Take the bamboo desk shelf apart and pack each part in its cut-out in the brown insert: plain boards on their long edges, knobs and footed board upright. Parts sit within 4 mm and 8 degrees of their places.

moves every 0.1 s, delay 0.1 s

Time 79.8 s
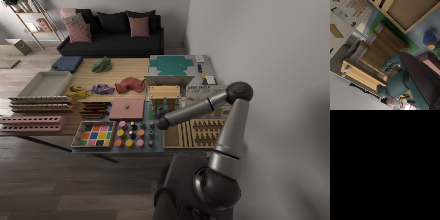C558 R502654363497496600500600504038t515520624i524573625m507574625r490540566l479539560e576588323

R500498507t500504500i500496500m500495500
R499497515
R499496520t500504500m500495500
R499497519t500504500i500496500m500497500
R500498513t499500500i500501500m500499500
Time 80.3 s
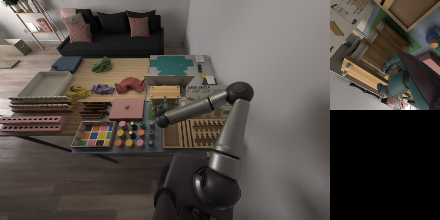C558 R501654367498496600500600504031t515524624i524569625m506569625r490540566l479539560e577587323

Rt500505499i500498500m500497499r500500499l500500499
R501499502t500501500i499500500m500499500r501500500l500499500
Rt500507499i499497500m500497499r500500499l500500499
Rt500500501i500499501m500501501r500500501l500500501
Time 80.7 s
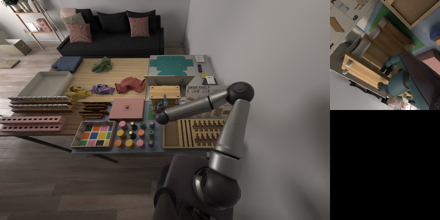C558 R501653371498496600500600504026t515526624i524568625m506567625r490540566l479539559e577588323

Rt500503500i500499500m500498500r499500500l501500500
Rt500502501i501496500m500496501r500500501l500500501
Rt500504500i500494500m500495500
Rt500504500i500496500m500495500
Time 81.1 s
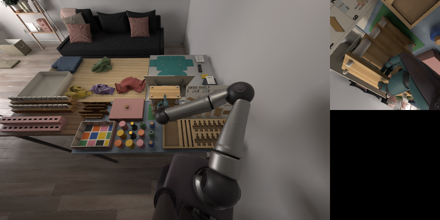C558 R501653371497496600500600504020t515530624i523566625m506564625r490540566l479539560e577587323

Rt500504500i500495500m500495500
Rt500504500i500495500m500495500
Rt500504500i500495500m500495500
Rt500504500i500495500m500499500
